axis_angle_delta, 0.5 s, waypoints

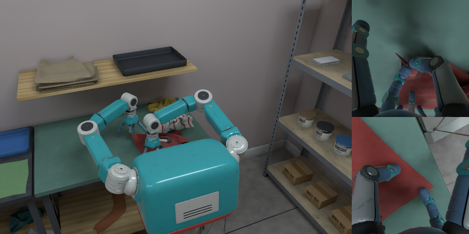R 351 49 813, 0 0 -100, -27 96 0, 43, tips 0 -28 123, 94 0 111, 0 28 123, -92 0 112. L 541 114 850, 0 -1 -100, 90 -44 1, 0, tips 0 6 120, 75 0 122, 0 -7 120, -85 0 118. Base. Camera -824 368 1858, 78 -30 -55, -35 -94 0

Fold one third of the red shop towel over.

right position: -0.1 0.0 -0.7; rotation: 0.97 -0.06 0.24 0.1; gripper: 3.8; thumb: 0.0 0.4 -0.2; index: 0.2 0.0 -0.1; middle: 0.0 -0.5 -0.1; ring: -0.5 0.0 -0.4
left position: 0.0 0.0 -0.1; thumb: 0.0 -1.1 -0.7; index: 0.0 0.0 0.0; middle: 0.0 1.7 -1.1; ring: 0.0 0.0 0.0
base: 0.0 0.0 0.0
